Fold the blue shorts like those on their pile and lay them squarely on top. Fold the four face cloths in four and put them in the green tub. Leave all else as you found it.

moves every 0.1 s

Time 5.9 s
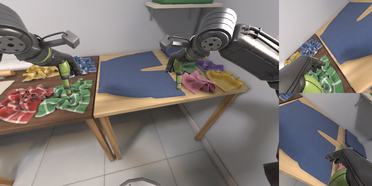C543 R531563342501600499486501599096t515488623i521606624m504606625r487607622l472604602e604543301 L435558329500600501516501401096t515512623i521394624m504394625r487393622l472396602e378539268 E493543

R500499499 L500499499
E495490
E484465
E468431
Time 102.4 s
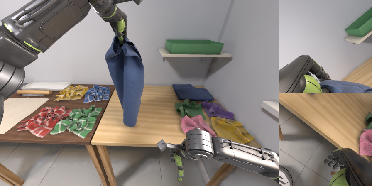C532 R536624304499594466502535594070t515504624i521590625m504589625r487589622l472592608e610582278 L478510378505590543488543410003t514470623i521453624m507451626r488453622l472411609e420518297 E502532

L500497499501508499500
L500496499501509499500
L499497500501509500500
L499496500502509499500
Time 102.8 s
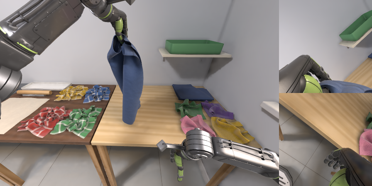C532 R536625304499594465502535594070t515504624i521590625m504589625r487589622l472592608e610582278 L478510378511590543477545413002t514470623i521453624m507452626r488453622l472411609e418520297 E502532

L500496499501509499500
L499496499501509500500
L499496499501509499500
L499497499501508499500
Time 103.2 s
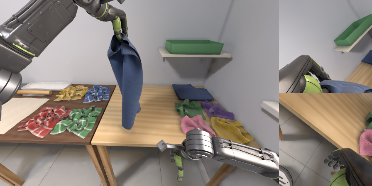C532 R536625304499594466502535594070t515504624i521590625m504589625r487589622l472592608e610582278 L478509379518589542466546418002t514470623i521453624m507452626r488453622l472411609e416522298 E502532

L500497499501506499500
L500497499501505500500
hold
hold
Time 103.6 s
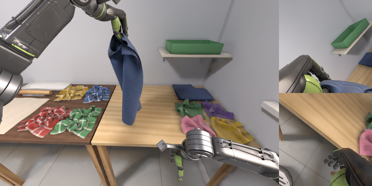C532 R536625304499594466502535594070t515504624i521590625m504589625r487589622l472592608e610582278 L479509379520588542461547421002t514470623i521453625m507452626r488453622l472411609e415524298 E502532

hold
hold
hold
hold
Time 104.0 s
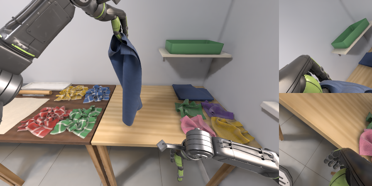C532 R536625304499594466502535594070t515504624i521590625m504589625r487589622l472592608e610582278 L479509379520588542461547421002t514470623i521453625m507452626r488453622l472411609e415524298 E502532

hold
hold
hold
hold
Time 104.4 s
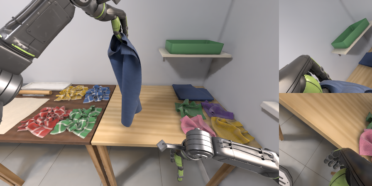C532 R536625304499594466502535594070t515504624i521590625m504589625r487589622l472592608e610582278 L479509379520588542461547421002t514470623i521453625m507452626r488453622l472411609e415524298 E502532

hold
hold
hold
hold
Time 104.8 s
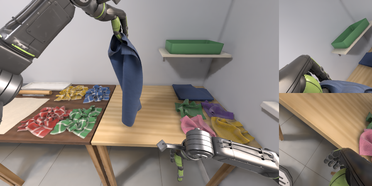C532 R536625304499594466502535594070t515504624i521590625m504589625r487589622l472592608e610582278 L479509379520588542461547421002t514470623i521453625m507452626r488453622l472411609e415524298 E502532

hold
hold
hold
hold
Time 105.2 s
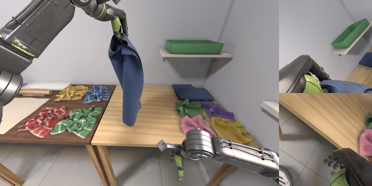C532 R536625304499594466502535594070t515504624i521590625m504589625r487589622l472592608e610582278 L479509379520588542461547421002t514470623i521453625m507452626r488453622l472411609e415524298 E502532

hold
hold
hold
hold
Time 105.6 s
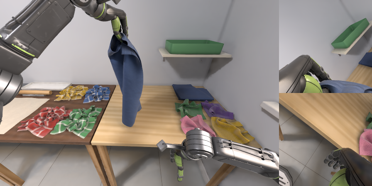C532 R536625304499594466502535594070t515504624i521590625m504589625r487589622l472592608e610582278 L479509379520588542461547421002t514470623i521453625m507452626r488453622l472411609e415524298 E502532

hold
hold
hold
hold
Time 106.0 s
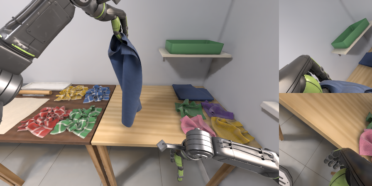C532 R536625304499594466502535594070t515504624i521590625m504589625r487589622l472592608e610582278 L479509379520588542461547421002t514470623i521453625m507452626r488453622l472411609e415524298 E502532

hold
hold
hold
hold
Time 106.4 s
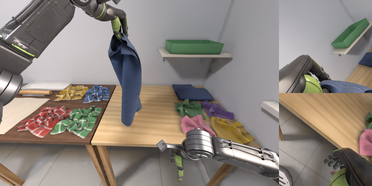C532 R536625304499594466502535594070t515504624i521590625m504589625r487589622l472592608e610582278 L479509379520588542461547421002t514470623i521453625m507452626r488453622l472411609e415524298 E502532

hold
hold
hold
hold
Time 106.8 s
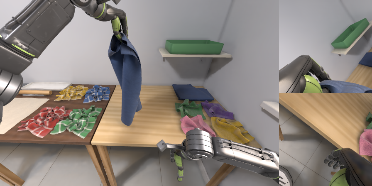C532 R536625304499594466502535594070t515504624i521590625m504589625r487589622l472592608e610582278 L479509379520588542461547421002t514470623i521453625m507452626r488453622l472411609e415524298 E502532

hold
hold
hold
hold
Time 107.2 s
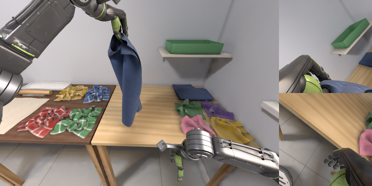C532 R536625304499594466502535594070t515504624i521590625m504589625r487589622l472592608e610582278 L479509379520588542461547421002t514470623i521453625m507452626r488453622l472411609e415524298 E502532

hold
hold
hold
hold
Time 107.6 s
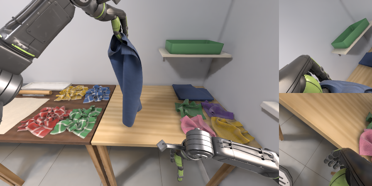C532 R536625304499594466502535594070t515504624i521590625m504589625r487589622l472592608e610582278 L479509379520588542461547421002t514470623i521453625m507452626r488453622l472411609e415524298 E502532

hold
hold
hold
R500493504502500501500t500495500i500505500m500505500r500506500l500504498
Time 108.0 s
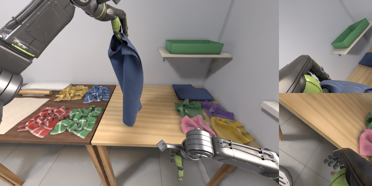C532 R536624304499594466502534594071t515504624i521590625m504589625r487589622l472592608e610582278 L479509379520588542461547421002t514470623i521453625m507452626r488453622l472411609e415524298 E502532

R501487511504500503500
R501481518505500506500
R500477522506500508500r500501500l501500500
R500475525507501509500
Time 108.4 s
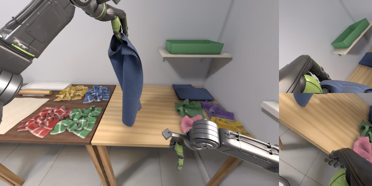C532 R535616313489596473499527596080t515499624i521594625m504594625r487595622l472595607e612579277 L479509379520588542461547421002t514470623i521453625m507452626r488453622l472411609e415524298 E502532

R499477526507501509500
R498480525507501509500
R498482525507501510500l500501500
R498486526506501511500
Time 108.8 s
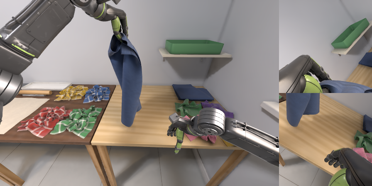C532 R534608325475595483497517598080t515499624i521594625m504594625r487595622l473595607e614577276 L479509379520588542461547421002t514470623i521453625m507452626r488453622l472411609e415524298 E502532

R498489526506502511500
R497492527505502512500
R495495527505502512500
R493496527505502512500
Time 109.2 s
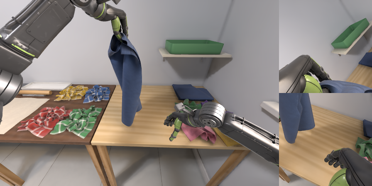C532 R531605338458590490498510599080t515499624i521594625m504594625r487595622l473595607e614579275 L479509379520588542461547421002t514470623i521453625m507452626r488453622l472411609e415524298 E502532

R492496527505502513500 L499498498
R491497528505502514500
R489498528504502515500
R487498528504502515500e490511507
